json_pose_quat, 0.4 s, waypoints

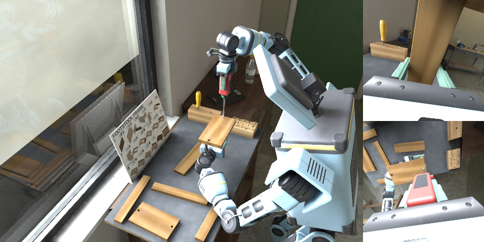R 439 -113 1297, 0 0 -100, 2 -100 0, 42. L 455 -117 969, 0 -100 1, -100 0 0, 64. Base. Camera 37 1062 2078, 37 -69 -62, -89 -45 -4
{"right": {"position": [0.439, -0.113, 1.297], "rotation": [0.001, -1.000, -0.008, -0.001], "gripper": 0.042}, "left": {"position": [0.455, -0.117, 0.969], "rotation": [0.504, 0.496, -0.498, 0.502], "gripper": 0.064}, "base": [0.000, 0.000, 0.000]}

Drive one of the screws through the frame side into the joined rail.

{"right": {"position": [0.438, -0.114, 1.279], "rotation": [0.002, -1.000, -0.008, -0.001], "gripper": 0.032}, "left": {"position": [0.455, -0.117, 0.970], "rotation": [0.503, 0.498, -0.499, 0.500], "gripper": 0.054}}
